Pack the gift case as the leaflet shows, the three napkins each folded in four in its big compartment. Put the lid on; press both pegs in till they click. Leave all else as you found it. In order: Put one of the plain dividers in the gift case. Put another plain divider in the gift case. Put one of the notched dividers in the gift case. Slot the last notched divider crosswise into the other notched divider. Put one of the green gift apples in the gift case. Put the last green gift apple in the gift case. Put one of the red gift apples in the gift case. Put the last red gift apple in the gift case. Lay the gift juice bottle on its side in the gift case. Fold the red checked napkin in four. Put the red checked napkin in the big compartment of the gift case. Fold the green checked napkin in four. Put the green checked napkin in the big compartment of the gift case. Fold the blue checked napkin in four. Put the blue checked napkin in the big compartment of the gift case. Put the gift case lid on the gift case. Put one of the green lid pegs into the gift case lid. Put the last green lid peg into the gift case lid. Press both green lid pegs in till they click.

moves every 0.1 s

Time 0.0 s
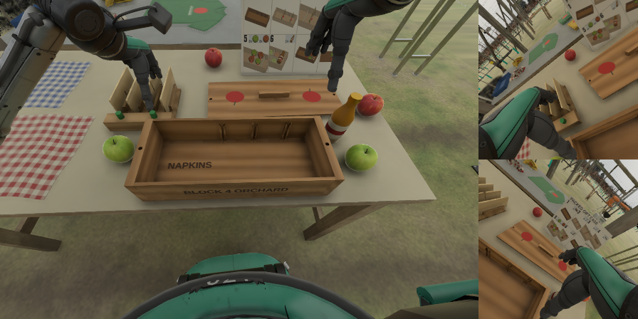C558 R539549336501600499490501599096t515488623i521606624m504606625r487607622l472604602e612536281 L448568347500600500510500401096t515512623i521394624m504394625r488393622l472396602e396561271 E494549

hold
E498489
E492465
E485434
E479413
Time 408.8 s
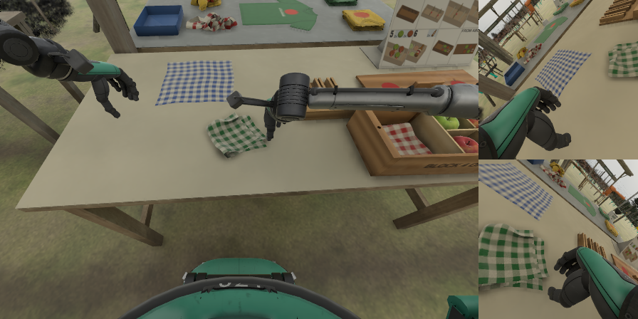C556 R521601341500600500507500600036t515522624i521572625m504572625r487572622l472574610e599536288 L423581349500600500469500405056t515489625i521417626m504418626r488417622l472415609e375539251 E500549

R489491500500480500500t500497500i500503500m500503500r500503500l500503500
R489491499500480500500m500502500
R489491499500480501500t501497500i500503500m500503500r500503500l500503500
R489492499500480501500e504493497
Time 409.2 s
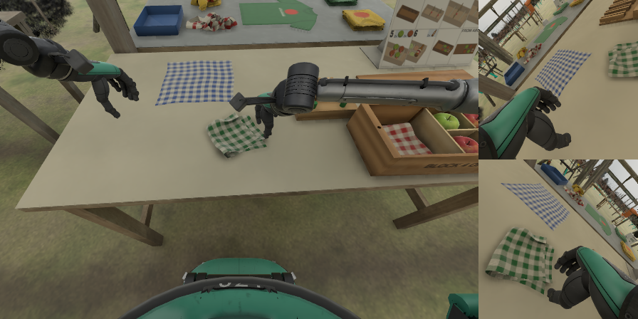C556 R517597341500600500479500598042t515519624i521575625m504575625r487575622l472578610e601535286 L423581349500600500469500405056t515489625i521417626m504418626r488417622l472415609e375538251 E500549

R489491500500480500500t500497500i500502500m500503500r500503500l500503500
R489491500500481500500
R489492499500481500500t500498500i500502500m500502500r500502500
R489493499500480500500
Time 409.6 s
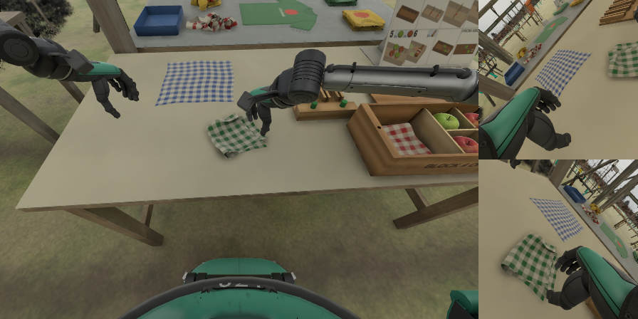C556 R512594341500600500453500588047t515516624i521577625m504578625r487578622l472580610e601532286 L423581349500600500469500405056t515489625i521417626m504418626r488417622l472415609e375539251 E500549

R488494500500480500500t500498500i500502500m500502500r500502500l500502500
R487495501500480500500
R486497500500480500500t500498500i500502500r500502500e494497505
R486499500500480500500l501501500e494497505
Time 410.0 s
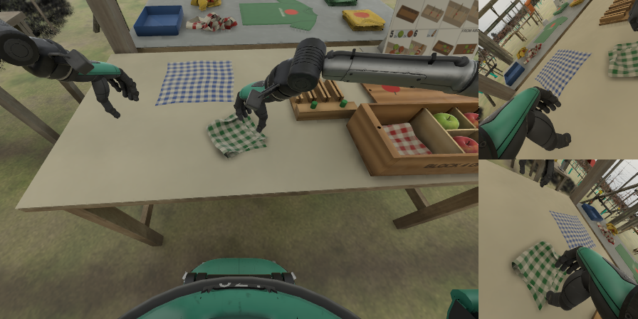C556 R507592341500600500431501572051t515514624i521579625m504580625r487580622l472582610e600531287 L423581349500600500469500405056t515489625i521417626m504418626r488417622l472415609e375539251 E500549

R486501500500481500500t500498500i500502500m500502500r500502500l501502500e492500506
R485501500500481500500e490503507
R485501500500480501500t500498500i500502500r500502500l500502500e490504507
R485500500500480501500
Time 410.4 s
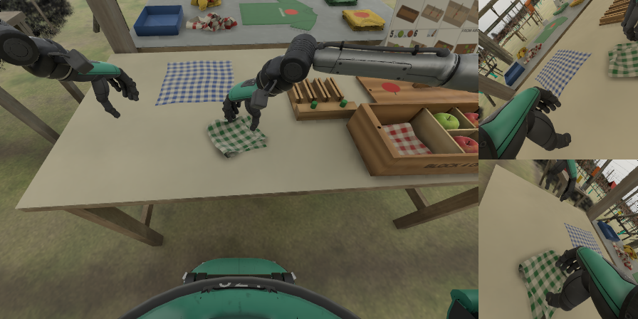C556 R501592341500600500414500551054t515512624i521581625m504581625r487582622l473584610e596532290 L423581349500600500469500405056t515489625i521417626m504418626r488417622l472415609e375539251 E500549

R485500501500480500500t500498500i500502500m500502500r500502500
R485501501500480500500
R485501500500480500500t500498500i500502500l500501500
R485501500500480500500
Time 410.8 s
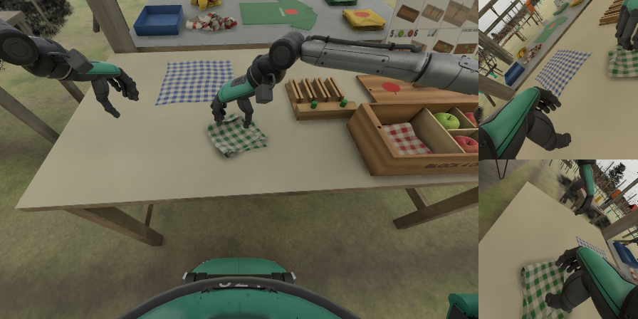C557 R495593341500600499403500525058t515510624i521583625m504583625r487584622l472586610e590535294 L423581349500600500469500405056t515489625i521417626m504418626r488417622l472415609e375538251 E500549

R485501500501480500500m500501500r500501500l500501500
R485501501501480500500
R486502500500480500500
R486503500500480500500e475505509
